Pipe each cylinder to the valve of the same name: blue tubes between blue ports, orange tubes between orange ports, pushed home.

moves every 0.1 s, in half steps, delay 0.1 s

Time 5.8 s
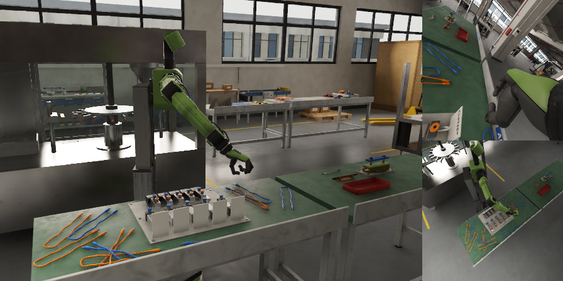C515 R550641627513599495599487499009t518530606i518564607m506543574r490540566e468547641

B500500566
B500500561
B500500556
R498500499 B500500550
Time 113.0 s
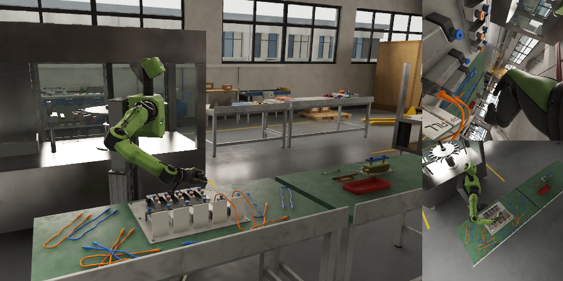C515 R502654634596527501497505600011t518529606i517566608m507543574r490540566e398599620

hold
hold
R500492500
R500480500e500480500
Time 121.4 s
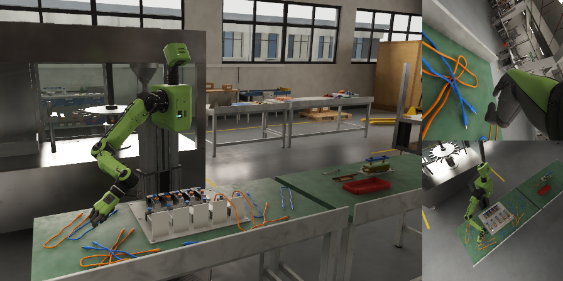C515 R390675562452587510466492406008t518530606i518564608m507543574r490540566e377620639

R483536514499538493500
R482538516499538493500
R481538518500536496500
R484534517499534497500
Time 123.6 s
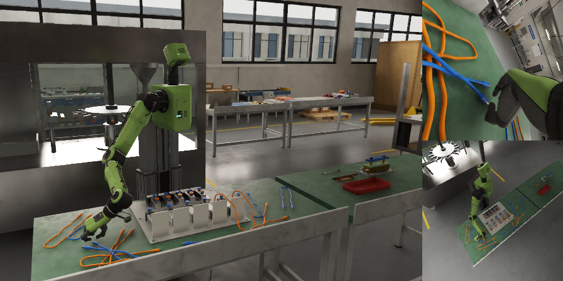C515 R380697573472591531420496440008t518530606i518564608m507543574r490540566e389628638

R499516502499500497500
R503510499
R500506500499498497500
R505502494
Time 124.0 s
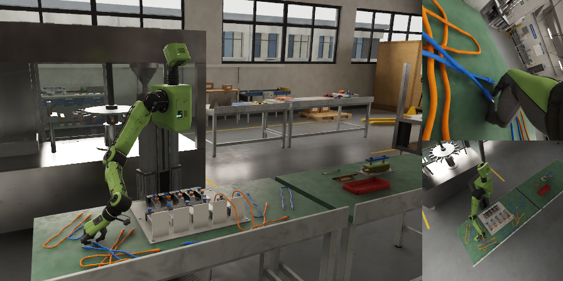C515 R380701573474592530420497440008t518530606i518564608m507543574r490540566e389629639

R509500489499500497500
R513500486500500496500
R513500486500500496500
R511500485498498495500
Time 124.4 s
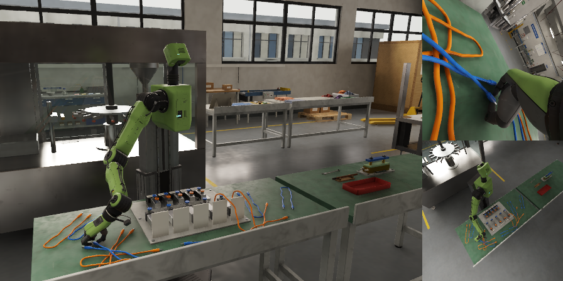C515 R382702571476592530421499439008t518530606i518564608m507543574r490540566e392629637

R510500487
R508502492499500497500
hold
R500502500
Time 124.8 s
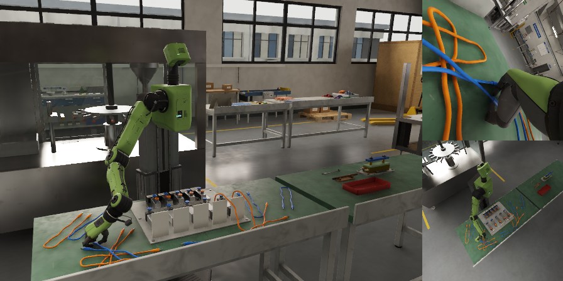C515 R384702568478593529421500439008t518530606i518564608m507543574r490540566e393629636

hold
hold
Ri499501500
Rt500505500i500495500
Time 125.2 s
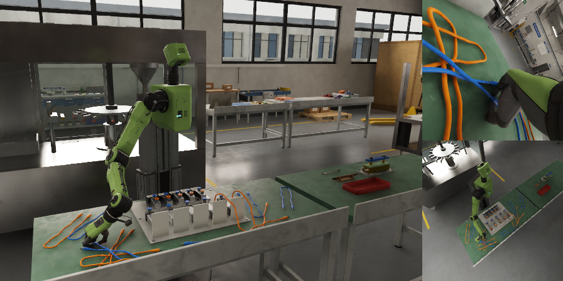C515 R384702568478593528421500439008t518530606i518564608m507543574r490540566e393629636

hold
hold
Ri501495500
Rt500498500i500499500
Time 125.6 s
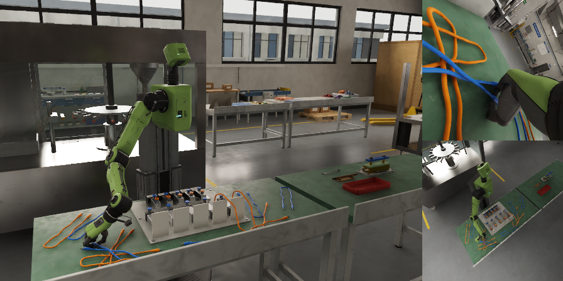C515 R384702568478593528421500439002t518534606i518560608m507543574r490540566e393629636

Rt501508495i502490495m500500498r500500498
Rt503519487i504481487m500500497r500500497
Rt503523485i505479485m500500497r500500497
Rt502517490i503484489m500500497r500500497
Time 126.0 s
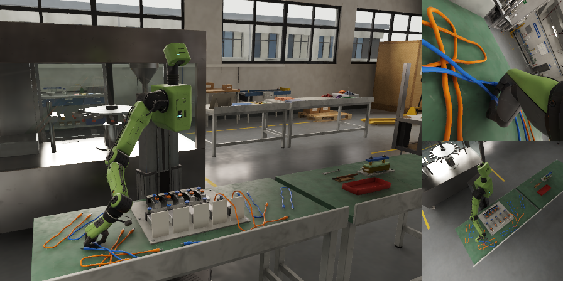C515 R384702568478593529421500439000t518536604i519557606m507543573r490540565e393629636

Rt502514494i503486492m500500497r500500497
Rt501509498i502489495m500500497r500500497
Ri502488494m500500497r500500497
R500502500t502511495i502486492m500500497r500501497
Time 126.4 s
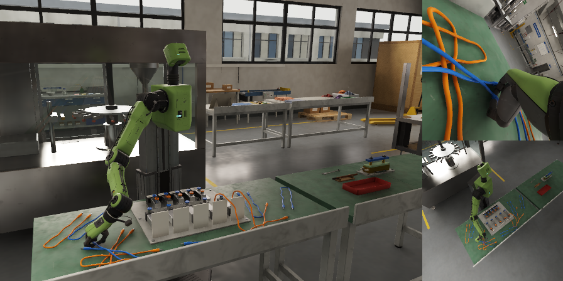C515 R384702568478593529421500439000t517537604i520557607m507544568r490540560e393629636

Rt503515492i502484489m500500497r500501497
Rt503517490i503481487m500500497
Rt504520488i504479485r500501498
Rt504522486i505478483m500501498
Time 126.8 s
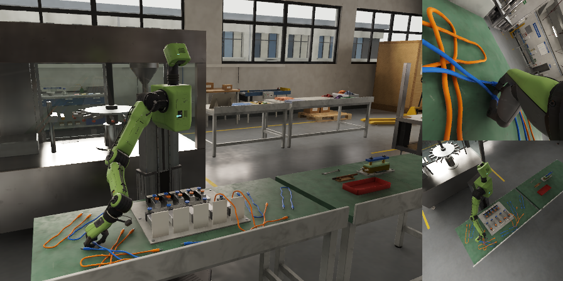C515 R384702568478593528421500439000t517537604i519557607m507544565r490541557e393629636

Rt505524484i506476480r500501499
Rt504522487i505478483
Rt501510495i502489493
Rt500499500i500499500m500499501
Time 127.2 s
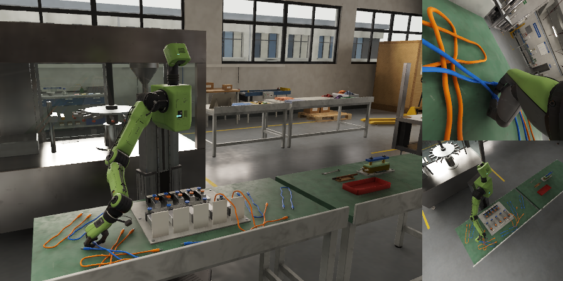C515 R384702568478593529421500439000t518538603i519556607m507545563r490542556e393629636

Rt500498500i499501500
Rt501497502i497502500
Rt500496502i499503500
Rt500497501i499503500
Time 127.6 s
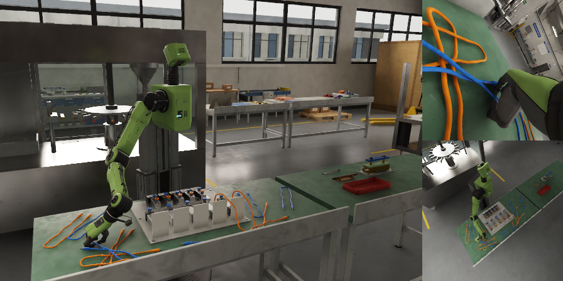C515 R384702568478593529421500439000t517535604i519558607m507544564r490543556e393629636

hold
Rt500500499i499502501
R501498498t500502499i499502501
R500496500
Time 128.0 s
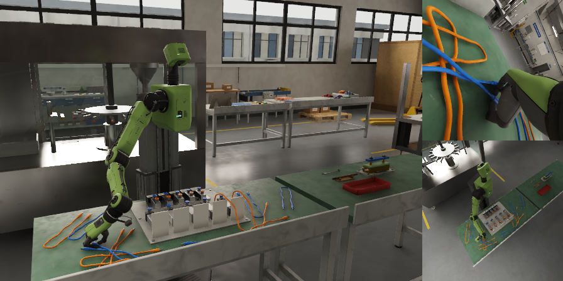C515 R384702568478593529421500439004t517533605i518560606m507544564r490543556e393629636

R500496500t500501499
Rt500499500i500501500m500500504r500498504
R500498500t500498501m500500506r500499505
Rt500497502m500500506r500499505
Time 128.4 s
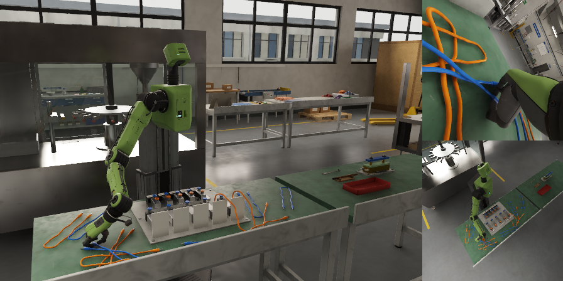C515 R384702568478593529421500439004t517534604i518562607m507543566r490541558e393629636

Rt500500502i500499501m499500507r500499507
Rt500504501i500496501
hold
Rt500504500i500495500
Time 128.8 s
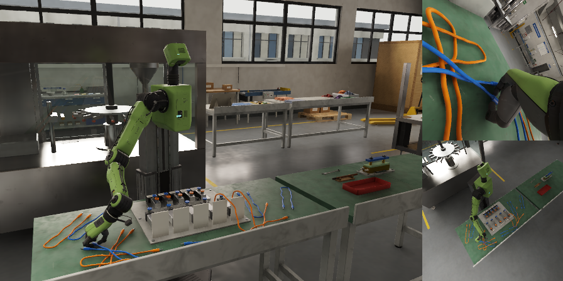C515 R384702568477593529421500439004t517533606i518561608m506543574r490540565e393629636

Rt500499499i500497498
Rt502511493i503487492m500500498r500500498
Rt503522485i505478484m500500497r500500497
Rt504527481i506475480m500500497r500500497
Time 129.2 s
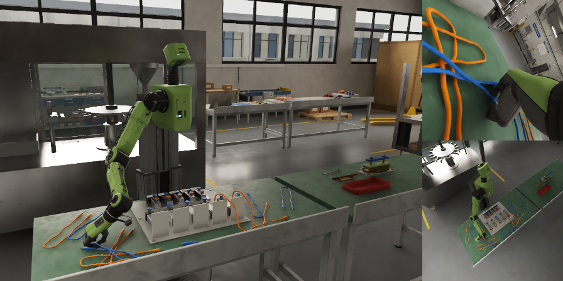C515 R384701568477593529421500439000t518536605i520557607m506543573r490540565e393629636

Rt504524484m500500497r500500497
Rt505525484i505475481m500500497r500500497
Ri506475481m500500497r500500497
Rm500500497r500501497
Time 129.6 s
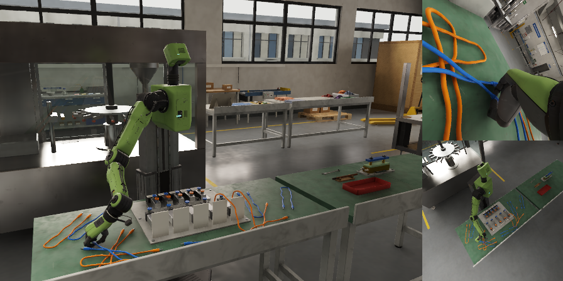C515 R384702568477593529421500439000t517538604i519557607m506543569r490540561e393629636

hold
Ri506475479m501500497r500501497
hold
Rt505522485i506476482m500500498r500501498
Rt502511494i502488493m499500500r500500501
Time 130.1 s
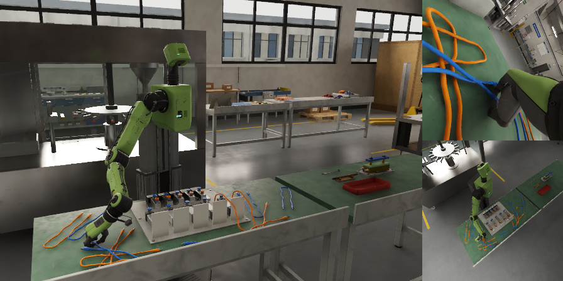C515 R384702568477593529421500439000t517538604i519557607m507543565r490541557e393629636

Rt500499500i500499500m499500502
Rt500498500i500501500
Rt500497501i498502499m500500501
Rt500497500i499503499
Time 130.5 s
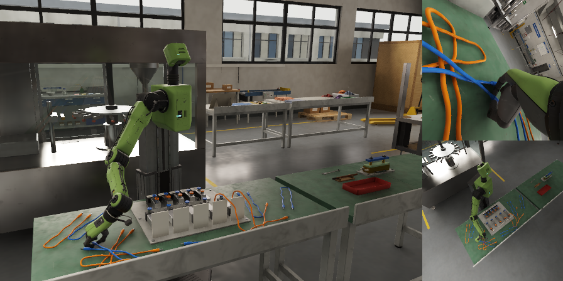C515 R384701568477593529421500439000t516536604i519559608m506543566r490541558e393629636

hold
Ri499502500
Rm500500502r500499503
R500498500t501499501m500500505r500499505
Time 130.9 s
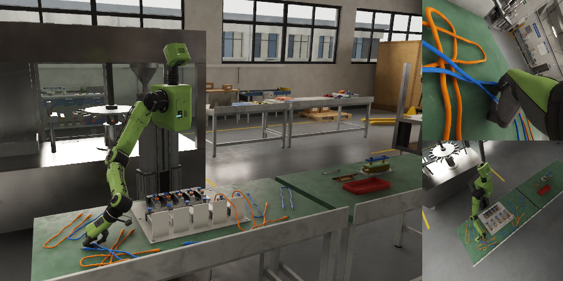C515 R384702568477593529421500439004t516533604i518562608m506543566r490541558e393629636

R500494500500500500500t501498502i500501500m500500506r500499506
Rm500500505
Rr500500503
Rm500501502
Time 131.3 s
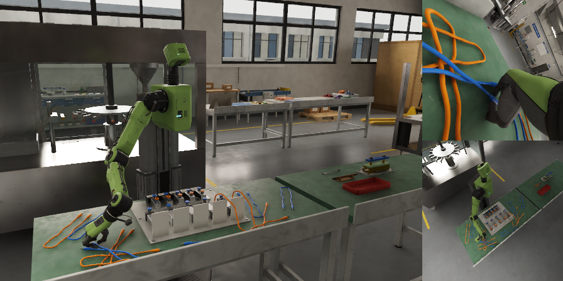C515 R384701568477593529421499439006t517532606i518563608m506543572r490540564e393629636

hold
Rt500502500i500498500
Rt500505500i500495500
hold
Ri500495500
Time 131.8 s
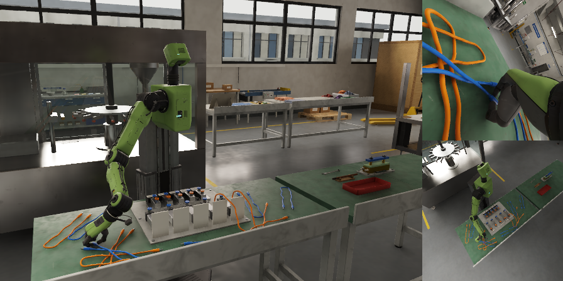C515 R384701568477593529421499439002t517535606i518560608m506544574r490540566e392629636

Rt500498499i500498499
Rt502510493i503488492m500500498r500500498
Rt503521485i505479484m500500497r500500497
Rt504526481i505476480m500500497
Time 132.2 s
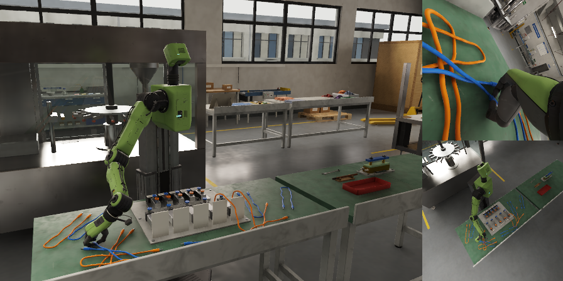C515 R384701568477593529421499439000t518536605i520558607m506544572r490540564e392629636

Rt504525482m500500497r500500497
Rt505527481i506473479m500500497r500500497
Rt504526480i506473478m500500497
Rm500500497r500501497
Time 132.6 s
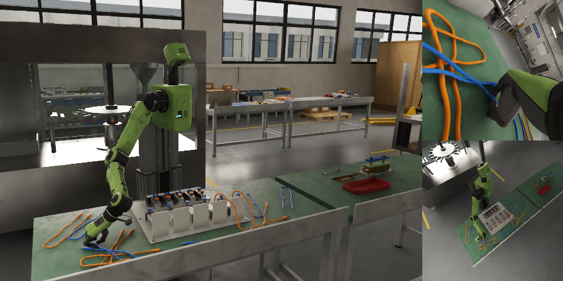C515 R384701568477593529421499439000t518537606i518559608m506544569r490540560e392629636

hold
Rm500500497r500501497
hold
Rm500500497r500501498
R500486500501500503500
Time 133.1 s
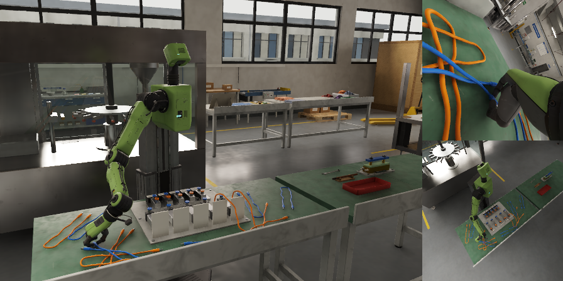C515 R384701568477593529421499439000t518537606i518559608m506544565r490542557e392629636

R500466500500500504500
R500450500499500508500i507473477m500501499r500501499
R499442502499500508500
R501448503499500508500
